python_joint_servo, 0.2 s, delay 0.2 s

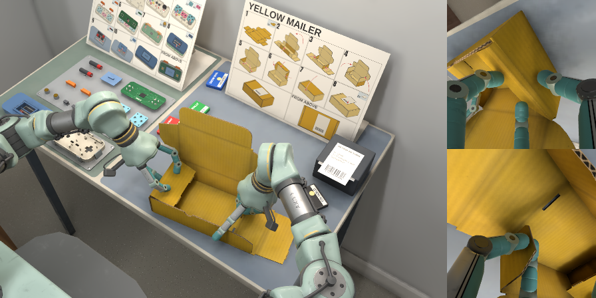R joints 83 32 -83 86 -116 99 90, 546 -126 34, -5 24 -97, -37 90 24, 70, tips 0 2 140, 98 56 127, 0 14 142. L joints 61 36 -52 114 -135 102 132, 493 79 73, 17 -49 -85, -8 86 -51, 44, tips 0 30 146, 25 -18 147, -26 -15 146. Torso joints 292. Base. Camera 24 -425 1015, 52 36 -78, 57 -82 0
right.servo_j([1.441, 0.566, -1.455, 1.502, -2.032, 1.731, 1.576])
right.gripper.move(0.070)
right.move_thumb(0.000, 0.002, 0.140)
right.move_index(0.098, 0.056, 0.127)
right.move_middle(0.000, 0.014, 0.142)
left.servo_j([1.058, 0.636, -0.909, 1.983, -2.349, 1.780, 2.300])
left.gripper.move(0.044)
left.move_thumb(0.000, 0.030, 0.146)
left.move_index(0.025, -0.018, 0.147)
left.move_middle(-0.026, -0.015, 0.146)
torso.move(0.292)
base.move(0.000, 0.000, 0.000)

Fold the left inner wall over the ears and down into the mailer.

right.servo_j([1.438, 0.565, -1.457, 1.502, -2.037, 1.726, 1.579])
right.gripper.move(0.080)
right.move_thumb(0.000, 0.022, 0.123)
right.move_index(0.099, 0.058, 0.125)
right.move_middle(0.007, -0.009, 0.131)
left.servo_j([1.168, 0.575, -1.060, 1.951, -2.449, 1.905, 2.340])
left.gripper.move(0.046)
left.move_thumb(0.000, 0.030, 0.147)
left.move_index(0.029, -0.013, 0.147)
